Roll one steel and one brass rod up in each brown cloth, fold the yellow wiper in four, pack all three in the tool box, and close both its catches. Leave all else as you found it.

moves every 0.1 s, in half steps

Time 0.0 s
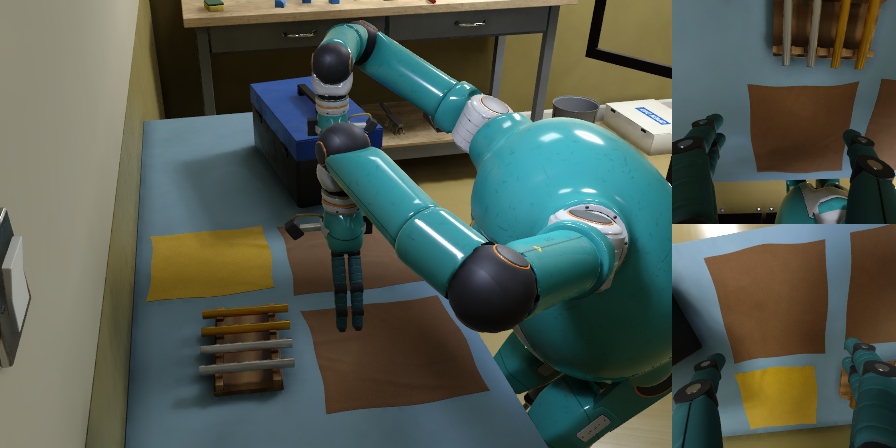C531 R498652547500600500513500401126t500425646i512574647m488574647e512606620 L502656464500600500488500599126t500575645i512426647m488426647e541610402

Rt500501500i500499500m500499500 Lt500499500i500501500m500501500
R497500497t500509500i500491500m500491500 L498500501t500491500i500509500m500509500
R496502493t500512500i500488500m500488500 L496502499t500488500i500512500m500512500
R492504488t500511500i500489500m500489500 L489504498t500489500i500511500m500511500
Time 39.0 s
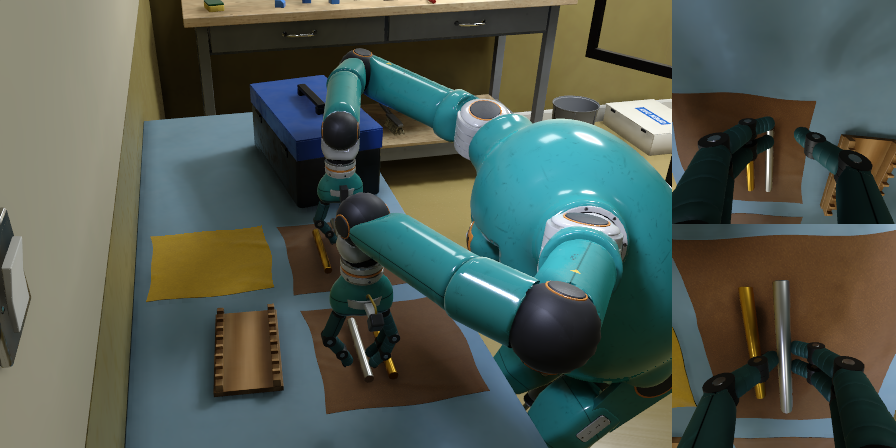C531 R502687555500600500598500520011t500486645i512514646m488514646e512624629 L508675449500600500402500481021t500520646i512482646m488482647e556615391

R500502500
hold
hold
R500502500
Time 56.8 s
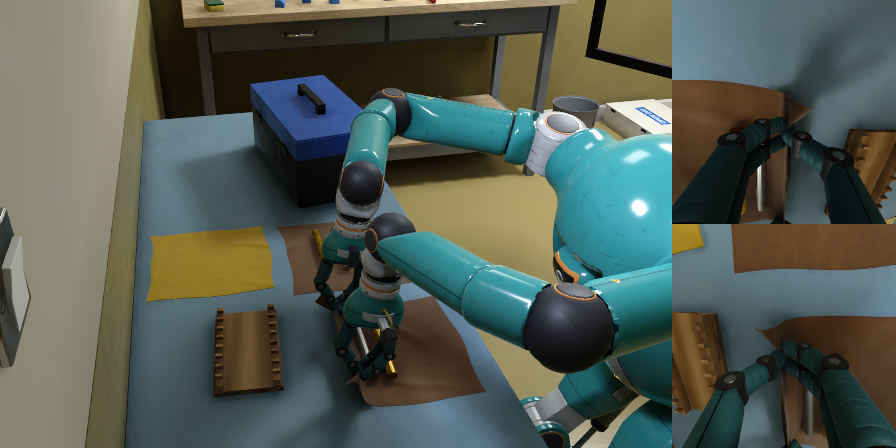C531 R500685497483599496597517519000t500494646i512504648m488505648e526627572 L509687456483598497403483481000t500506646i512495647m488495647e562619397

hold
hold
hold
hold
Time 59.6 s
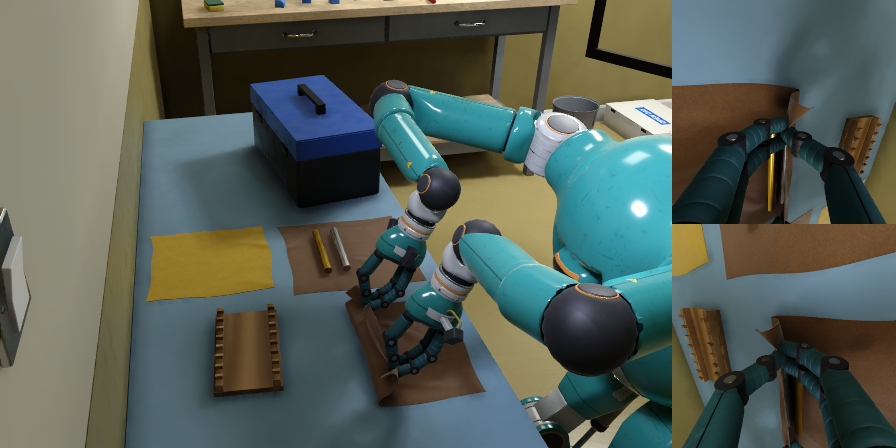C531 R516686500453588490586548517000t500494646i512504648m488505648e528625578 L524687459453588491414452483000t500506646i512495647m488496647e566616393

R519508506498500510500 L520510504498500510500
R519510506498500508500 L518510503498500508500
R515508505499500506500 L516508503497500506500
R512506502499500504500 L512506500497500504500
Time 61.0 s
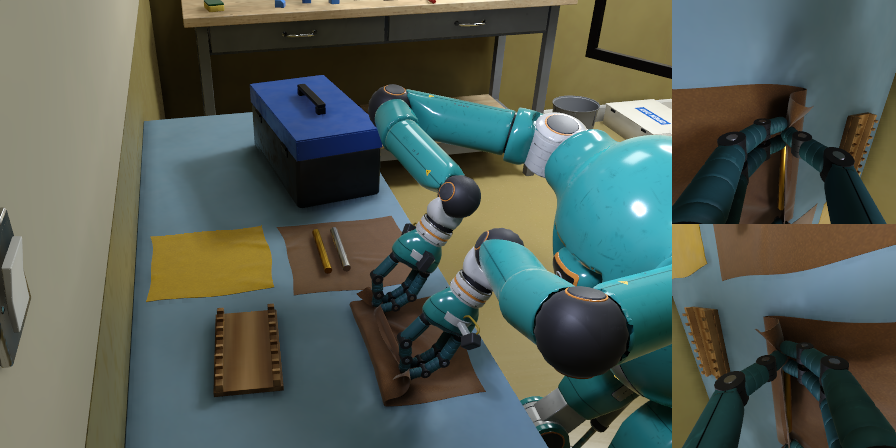C531 R520688501447584489582555516000t500494646i512504648m488505648e527627577 L528689459446584490418445484000t500506646i512495647m488496647e564618394

hold
hold
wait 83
R500500502502500498500t500518489i500485492m500486492 L502502498t500483490i500514493m500514493
R502500502t500501496i500502497m500502497 L504500501501500496500t500500497i500498498m500498498
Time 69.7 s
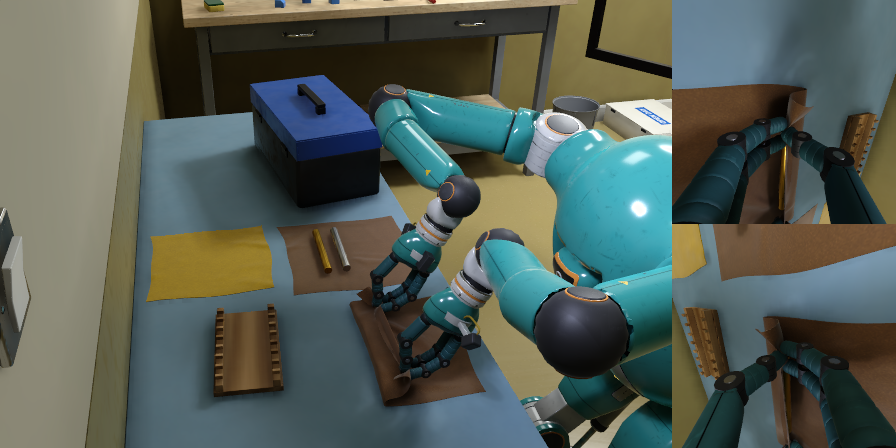C531 R520688501447584489583554516000t500494646i512504647m488505647e527627577 L529689460447584490418446484000t500506646i512495647m488495647e564618394

R504500501501500496500t500483499i500519499m500518499 L504500501501500494500t500518500i500482500m500482500
R506500501501500494500t500477500i500523500m500522500 L504500499501500494500t500523500i500477500m500477500
R506498501502500492500t500477501i500523501m500522501 L506500501501500494500t500523501i500478500m500478500
R506498499501500494500t500488500i500512500m500511500 L506498501501500494500t500511500i500488500m500488500
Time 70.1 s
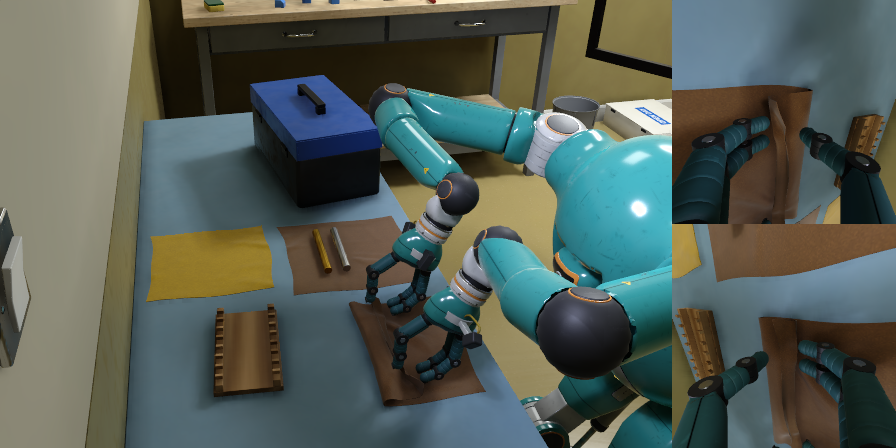C531 R522687501451586490585550517037t500472645i512526647m488526647e527626577 L530689460450586490415450483037t500528645i512474646m488474646e565618393

R504500499501500494500t500496500i500504500 L504498503501500494500i500496500
R504500501501500494500 L504500501501500494500m500499500
R504498501t500501500 L504500501501500496500
R502498500500500498500 L502500500501500496500
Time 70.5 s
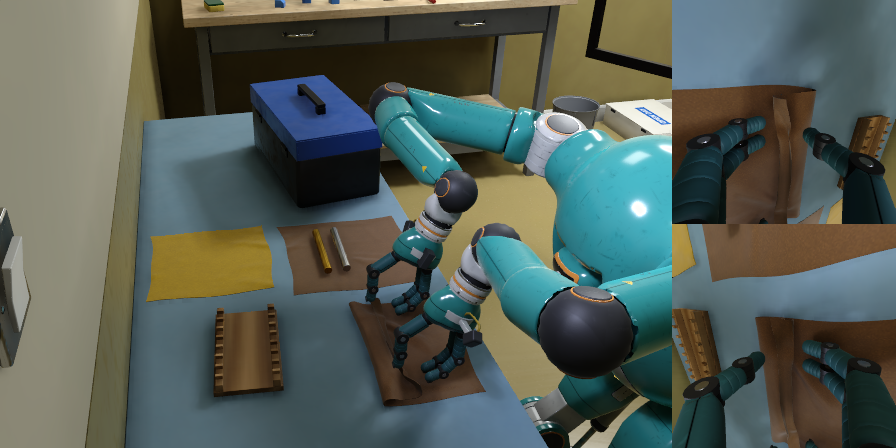C531 R523687501453588491586548517041t500471645i512528647m488528646e527626577 L531689460453588491414453483040t500530645i512472647m488472647e565618393

R502500500500500498500
hold
hold
R502500500500500498500 L504498501500500498500
R506498501501500494500 L508498502501500494500
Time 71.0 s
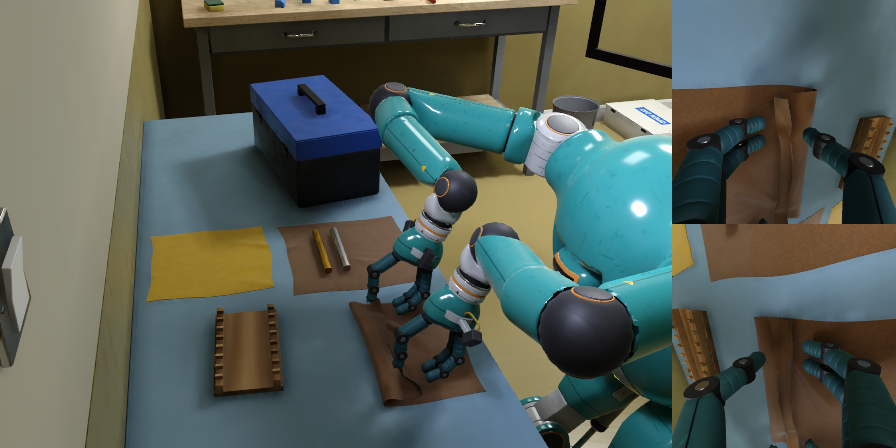C531 R523687502454588491587547517040t500471645i512528647m488528646e527626577 L531689460455589491413454483040t500530645i512472647m488472646e565617393

R510496502502500490500 L512496502502500490500
R514496503503500486500 L514496503503500486500
R518494503503500482500 L518494503503500484500
R522494504504500480500 L520494504503500482500e506484499
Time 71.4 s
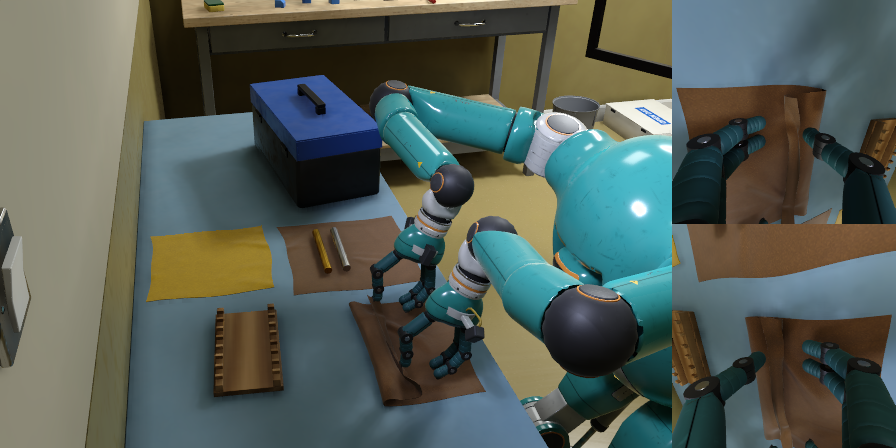C531 R526687502463593493591538518040t500471645i512528647m488528646e528625578 L534688460463593493409462482040t500530645i512472647m488472646e566616392

R522494504504500480500 L522494504504500480500e504490501
R524494505504500480500 L523494506504500478500e502496500
R524496505504500478500 L526496505504500478500e502498498
R526498505504500478500 L526496505504500480500
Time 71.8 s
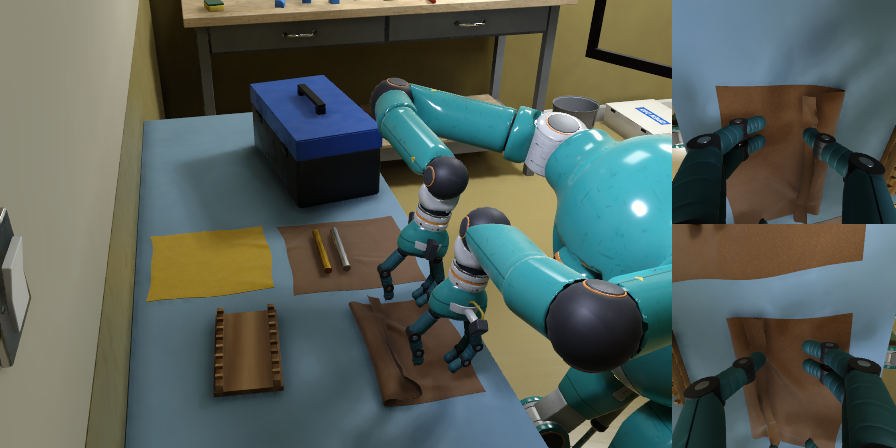C531 R531686503477597495595523519040t500471645i512528647m488528646e528624579 L540687462477597495404477481040t500530645i512472647m488472646e567615392

R529496506504500480500 L528496505504500480500
R529498506504500480500 L529500506504500480500
R528500505504500480500 L529500506504500480500
R526502505503500482500 L526500505503500482500
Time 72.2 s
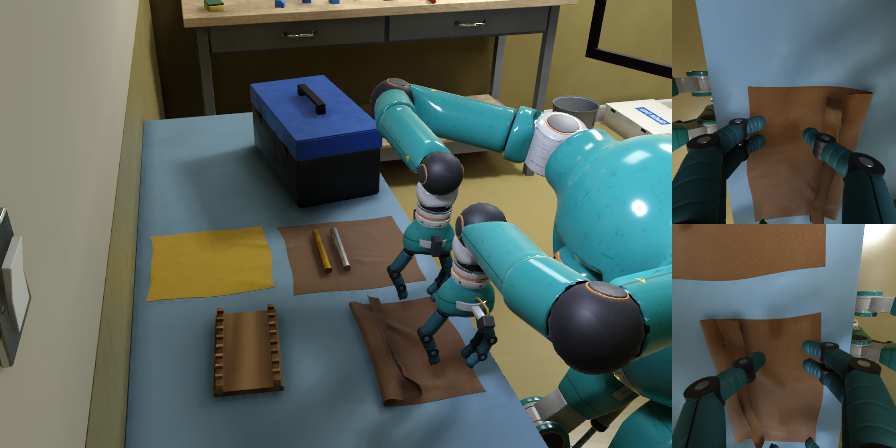C531 R538685505492600498598508519040t500471645i512528647m488528646e528624579 L546687463492600498402491481040t500530645i512472647m488472646e567615392

R522500504503500486500 L522500504503500484500
R518500503502500488500 L518500503502500488500
R514500503502500492500 L512500502502500492500
R508500502501500494500 L508500502501500494500
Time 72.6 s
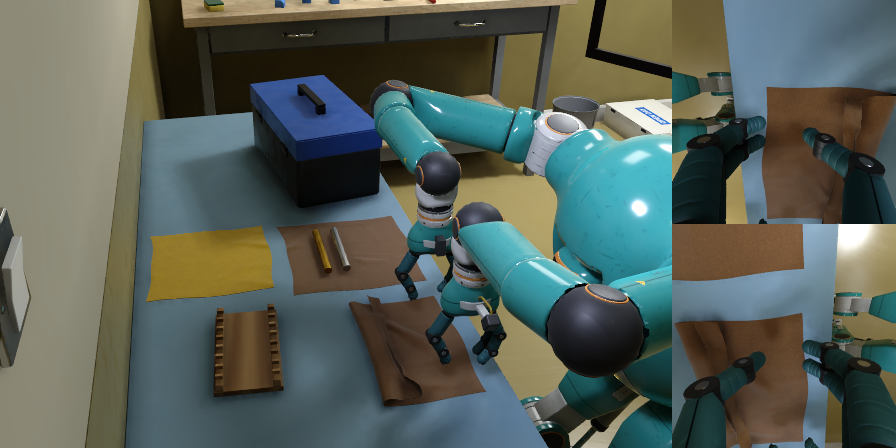C531 R542685505500600500598500519040t500471645i512528647m488528646e528625579 L550687464500600500402500481040t500530645i512472647m488472646e567616391

hold
hold
R500500500
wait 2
R500504500 L500504500
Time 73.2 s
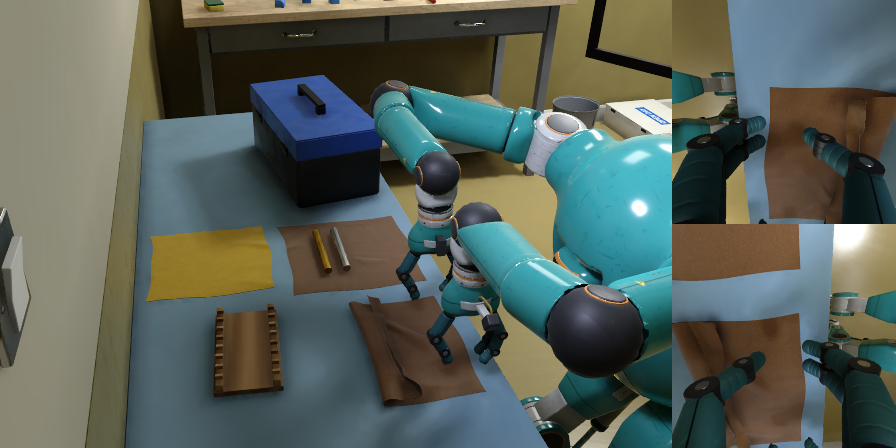C531 R543685505502600500598498519040t500471645i512528647m488528646e528625579 L551687464502600500402502481040t500530645i512472647m488472646e567616391

R500510500 L500508500
R502516500e498498498 L500514500
R504518501e498500498 L500518500
R502518500 L500520500e498504500
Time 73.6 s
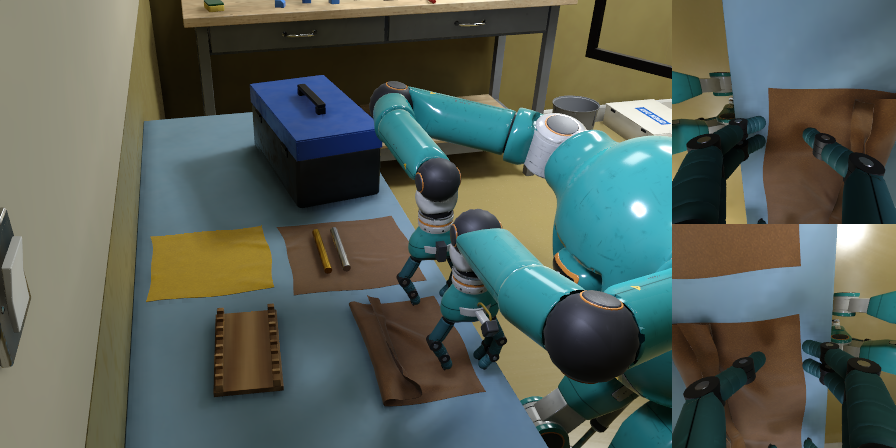C531 R543689505502600500598498519040t500471645i512528647m488528646e528626579 L551690464502600500402502481040t500530645i512472647m488472646e566618391

R502520500 L500520500
R502520500 L498518500
R504518501 L498518500
R502514500 L498512500
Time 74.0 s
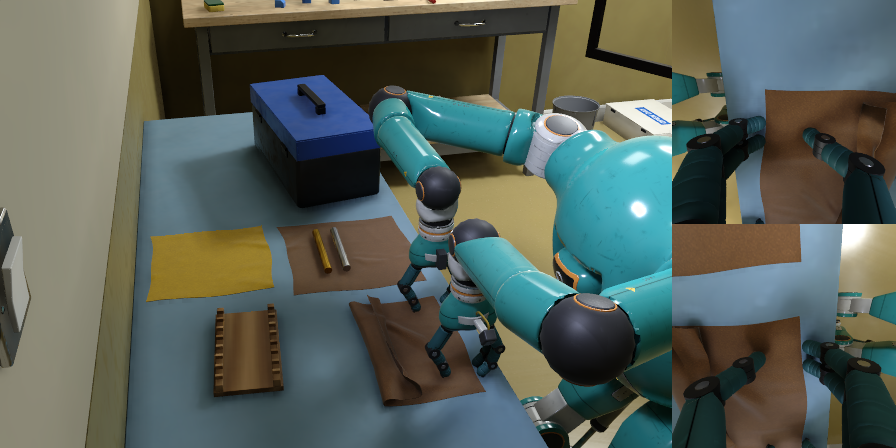C531 R544692506502600500598498519040t500471645i512528647m488528646e527628578 L550694464502600500402502481040t500529645i512472647m488472646e565619392

R500510500 L500508500
R500504500
hold
Lt500500501
hold
Rt500499501
hold
L502504500
hold
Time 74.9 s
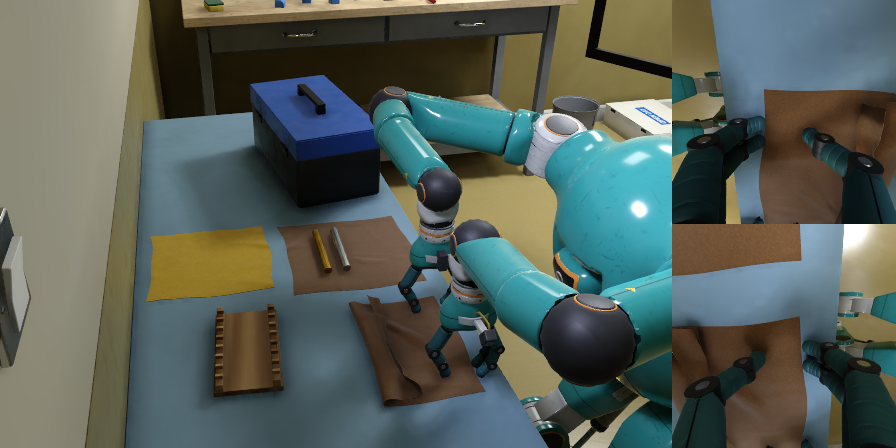C531 R544693506501600500598499519040t500471646i512528647m488528646e527628578 L550694464501600500402501481040t500529646i512472647m488472646e565619392

hold
R498504500t500504500i500495500m500496500 L498504500t500496500i500504500m500504500
R494504499t500505500 L496504499t500495500i500505500m500505500
R494504499t500505500i500495500m500495500 L496504499t500495500i500505500
R496504499t500505500i500495500m500496500 L496504499t500495500i500505500m500505500
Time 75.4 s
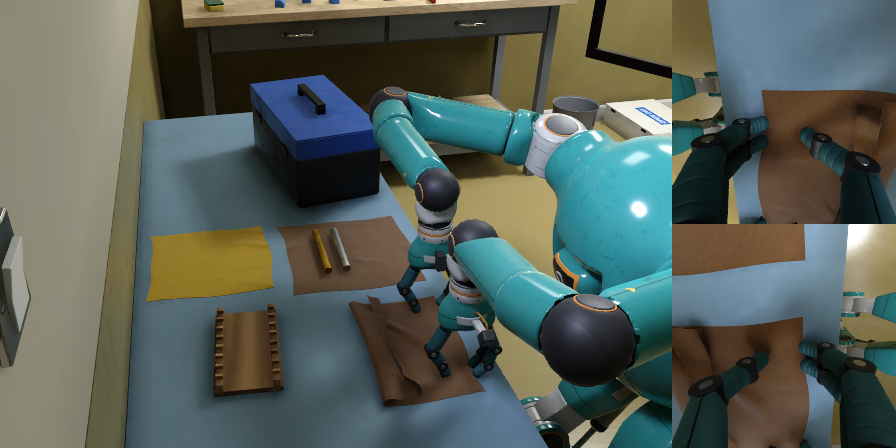C531 R543693505501600500598499519033t500475645i512524647m488525646e527628578 L550694463501600500402501481033t500526645i512476647m488475646e565619392

R496504499t500505500i500495500m500496500 L496504499t500495500i500505500m500505500
R494504499t500505500i500495500m500496500 L496504499t500495500i500505500
R494504499t500505500i500494500m500496500 L496504499t500495500i500505500m500505500
R496504499t500505500i500495500m500496500 L494504499t500495500i500505500m500505500
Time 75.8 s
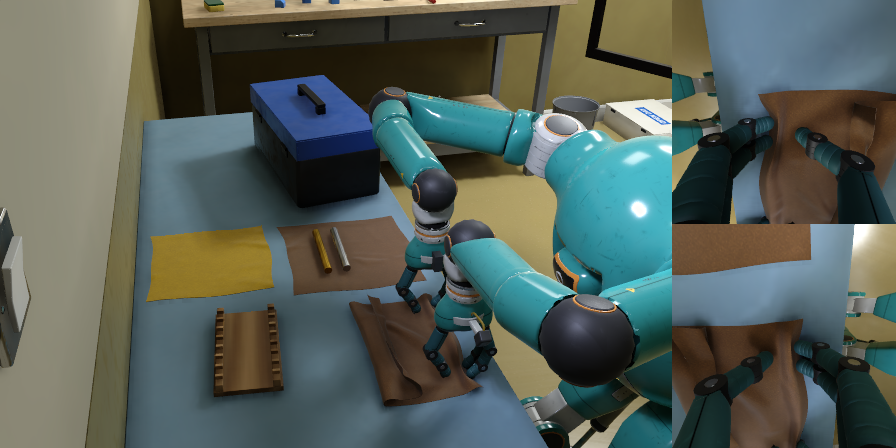C531 R541693505501600500598499519022t500480645i512518647m488520646e527628578 L548694463501600500402501481022t500520645i512482647m488481646e565620392

R496504499t500505500i500494500m500496500 L494504499t500495500i500505500
R494504501t500505500i500494500m500496500 L496504499t500496500i500505500m500505500
R494504501t500505500i500494500m500496500 L496504499t500496500i500505500m500505500
R496504499t500505500i500494500m500496500 L496504499t500496500i500505500m500505500
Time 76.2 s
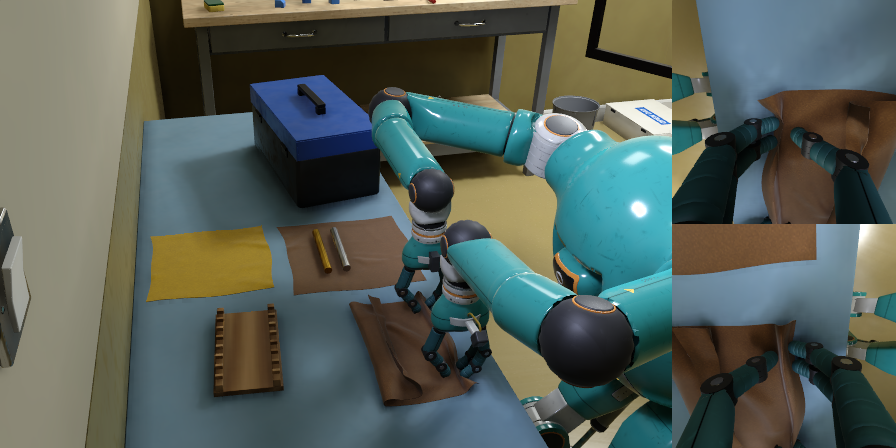C531 R540693505501600500598499519011t500485645i512512647m488516646e527629578 L547694463501600500402501481011t500515645i512487647m488486647e565620392

R494504499t500505500i500494500m500496500 L496504499t500496500i500505500m500505500
R494504499t500505500i500494500m500496500 L496504499t500496500i500505500m500505500
Rt500504500i500494499m500496500 Lt500496500i500505500m500505500
Rt500504500i500494499m500495500 Lt500496501i500505500m500505500
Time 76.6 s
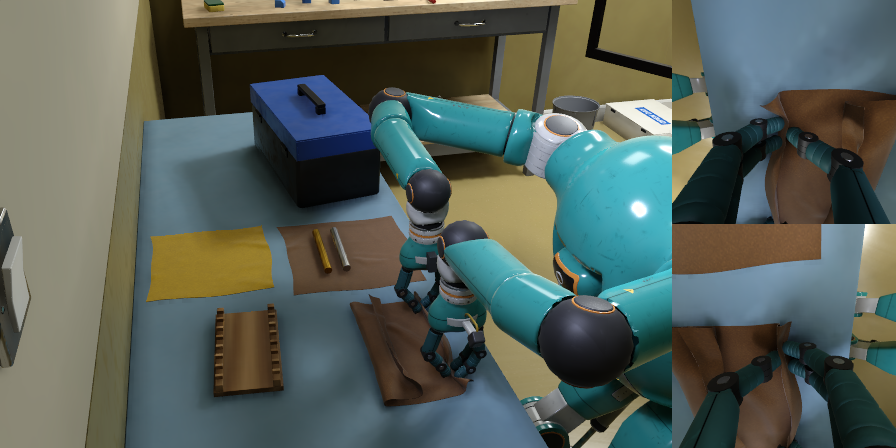C531 R539693505502600500598499519001t500491645i512506647m488511646e527629578 L546694463501600500402501481002t500511645i512493647m488492647e565620392

Rt500505500i500494500m500495500 Lt500496501i500505500m500505500
Rm500495500 Lt500496500i500506500m500505500
Rt500499500m500495500 Lt500499500m500506500
Rt500500499i500498499m500495500 Lt500494498i500505498m500505498
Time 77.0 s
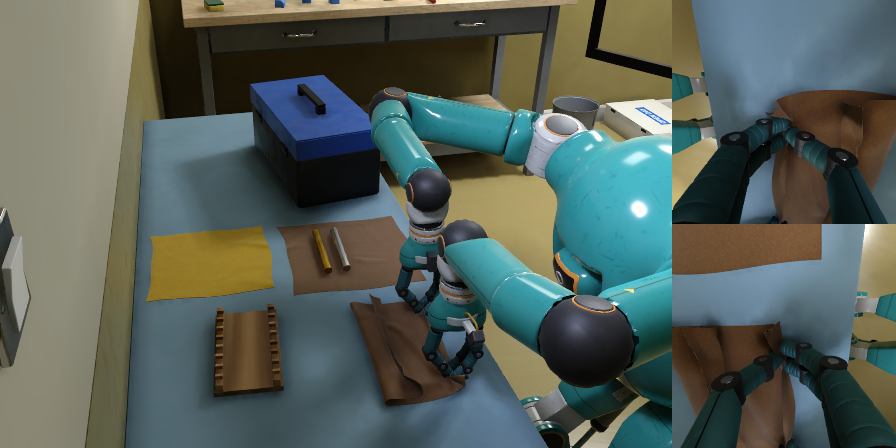C531 R539692505501600500598499519000t500491646i512503648m488506647e527629578 L546693463501600500402501481000t500509646i512497648m488496648e565620392

Rm500494500 Lt500485493i500511494m500510494
Rt500506498i500495498m500497499 Lt500478488i500517491m500516491
Rt500514494i500488495m500492495 Lt500477487i500518490m500517491
Rt500521489i500483491m500486491 L500504498t500478488m500516492
Rt500522488i500481490m500485491 Li500517491
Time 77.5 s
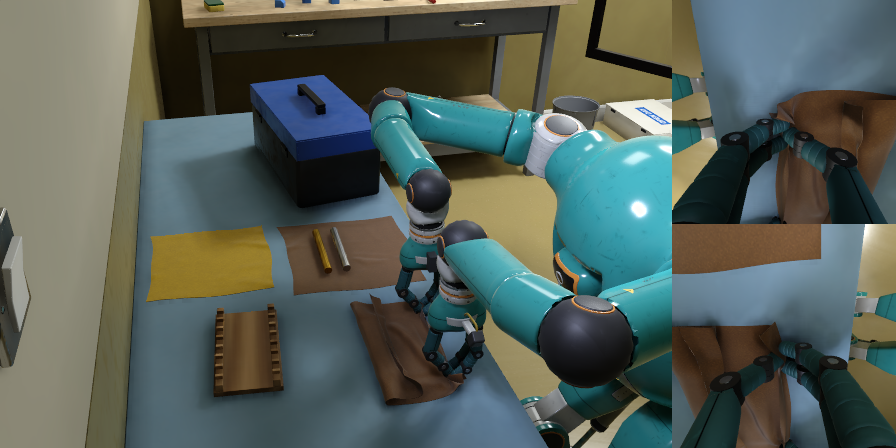C531 R539693504502600500598498519000t500492645i512502647m488503646e527629578 L546694463501600500402501481000t500507645i512498647m488498646e565620392

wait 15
R498502502 L500502498
R498498502 L502498498
R496492501 L500492498500500498500
R496486501500500498500 L500486500
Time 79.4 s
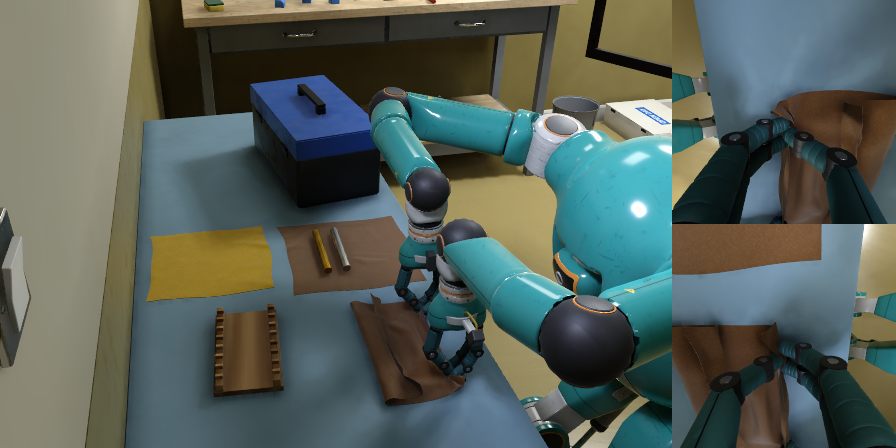C531 R539692504502600500598498519000t500492645i512502647m488503646e527628578 L546692463502600501402502481000t500507645i512498647m488498646e565620392

R496482501 L500482500500500498500
R494478499501500496500 L498480498501500496500
R492476498 L496476497
R490474498503500496500 L493472497501500496500
